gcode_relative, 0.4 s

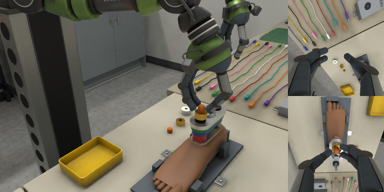R 615 -34 167, -4 -1 -100, -99 -10 4, 19, tips 0 -18 145, 12 18 146, -12 18 146. L 536 272 191, 0 0 -100, 84 -54 0, 40, tips 0 29 145, 12 -28 147, -12 -28 146. Base. Camera 865 -500 464, -60 65 -47, 75 66 -4

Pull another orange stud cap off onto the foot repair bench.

T1 G91 G1 X1.1 Y0.5 Z-1.7 A0.0 B0.0 C0.0 S12.1
T1 M100 (thumb) 0.0 2.8 0.1
T1 M100 (index) 0.0 -4.4 0.0
T1 M100 (middle) 0.0 -3.4 0.0
T2 G91 G1 X0.0 Y0.0 Z0.0 A0.0 B0.0 C0.0 S40.9
